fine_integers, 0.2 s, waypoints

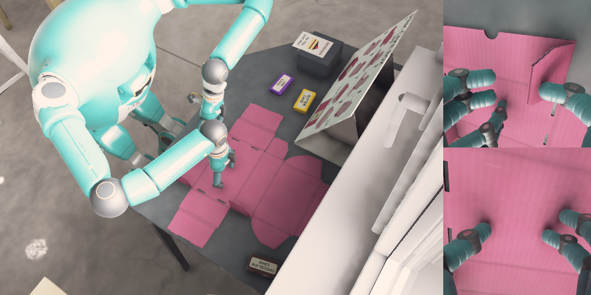R 500 -89 18, 1 1 -100, -26 96 1, 63, tips 0 -36 144, 12 52 146, -12 34 146. L 405 -8 50, 1 -33 -94, -3 94 -33, 40, tips 0 30 130, 12 -28 130, -12 -28 130. Base. Camera 915 -529 1185, -35 38 -86, 84 53 -11
50036,-8855,1843,-4161,30990,144,6252,0,-3637,14436,1151,5204,14596,-1151,3446,14570,40510,-786,5009,-552,30913,-5200,4018,0,2955,12961,1152,-2779,13032,-1151,-2767,13036,0,0,0

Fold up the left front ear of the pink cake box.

50015,-9190,247,-4080,31068,29,5135,0,-3355,14440,1152,3964,14645,-1151,3519,14617,40769,-2845,3601,-553,30884,-5578,3941,0,2840,12932,1151,-2763,13051,-1152,-2814,13053,-6,-6,-2
